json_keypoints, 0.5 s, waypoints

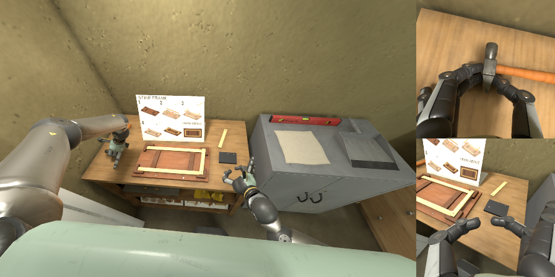R 424 -81 174, 81 34 -47, 43 -90 10, 16, tips 0 -18 129, 23 102 129, 0 16 131, -23 102 129. L 553 619 30, -1 55 -84, 99 11 5, 13, tips 0 19 143, 23 -12 145, 0 -12 145, -23 -102 129. Base. Head 5 52. Camera 130 8 766, 62 5 -79, 8 -100 0
{"right": {"points": [326.3, -122.0, 230.6, 416.1, -65.1, 172.1, 431.8, -97.6, 175.8], "thumb": [0.0, -17.8, 129.0], "index": [23.0, 102.4, 129.4], "middle": [0.0, 16.2, 130.9], "ring": [-23.0, 102.5, 129.1]}, "left": {"points": [554.8, 553.2, 130.3, 569.5, 620.7, 30.7, 536.6, 617.2, 29.0], "thumb": [0.0, 18.7, 143.3], "index": [23.0, -12.3, 144.6], "middle": [0.0, -12.1, 145.3], "ring": [-23.0, -102.2, 128.6]}, "base": [0.0, 0.0, 0.000], "head": [0.081, 0.901]}

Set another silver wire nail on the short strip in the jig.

{"right": {"points": [326.5, -122.1, 230.4, 416.3, -65.2, 171.9, 432.0, -97.8, 175.6], "thumb": [0.0, -18.1, 129.1], "index": [23.0, 102.3, 129.5], "middle": [0.0, 15.8, 131.2], "ring": [-23.0, 103.2, 128.3]}, "left": {"points": [560.4, 557.7, 124.4, 564.2, 620.7, 21.9, 544.3, 619.0, 22.0], "thumb": [0.0, 1.2, 135.8], "index": [23.0, -1.3, 139.7], "middle": [0.0, 2.8, 138.9], "ring": [-23.0, -103.2, 127.6]}}
